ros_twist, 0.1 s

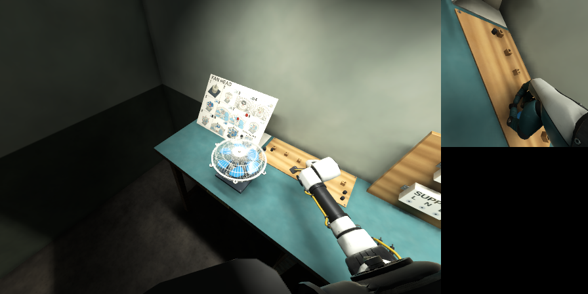R 423 -547 4, -10 -19 -98, 91 -42 -1, 1, tips 18 34 105, 19 58 107, 7 43 69, -10 40 61, -21 40 56. Base. Head -15 46. Camera 70 -26 708, 67 -18 -72, -26 -97 0

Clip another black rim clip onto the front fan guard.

twist: {linear: {x: 0.000, y: 0.000, z: 0.000}, angular: {x: 0.00, y: 0.00, z: 0.00}}
gripper: {position: 0.000}
thumb: {thumb_x: 0.000, thumb_y: 0.000, thumb_z: 0.000}
index: {index_x: 0.000, index_y: 0.000, index_z: 0.000}
middle: {middle_x: 0.000, middle_y: 0.001, middle_z: -0.019}
ring: {ring_x: 0.000, ring_y: 0.000, ring_z: 0.000}
little: {little_x: 0.000, little_y: 0.000, little_z: 0.000}
cmd_vel: {linear: {x: 0.000, y: 0.000}, angular: {z: 0.00}}
head: {pan: 0.00, tilt: 0.00}
